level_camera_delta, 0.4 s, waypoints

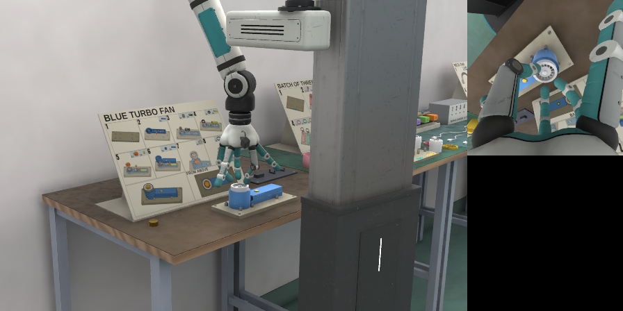R 19 423 1492, 0 100 1, -69 0 73, 36, tips 0 -25 147, 111 -36 131, 15 21 147, -16 21 147, -112 -36 130. Base. Camera 518, 0 24 97, 100 -1 0

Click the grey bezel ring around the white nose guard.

R492461504500500500514t500491500i502499498m505507500r496507500l498500498 B500500500
